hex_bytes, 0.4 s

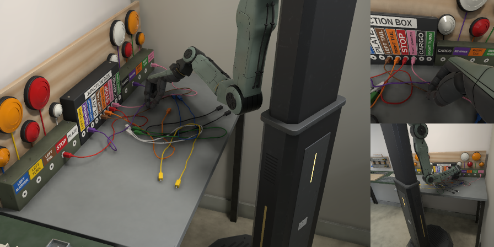R -150 852 1492, -31 87 -39, -77 1 63, 0, tips 20 45 148, 22 65 150, 8 52 90, -13 49 79. Base. Camera 880, -1 54 84, 100 1 0

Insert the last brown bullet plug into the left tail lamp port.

7DF910832800800800FFF8118B47CF81C75A7CA8007F67AE8007FA7BB800800800
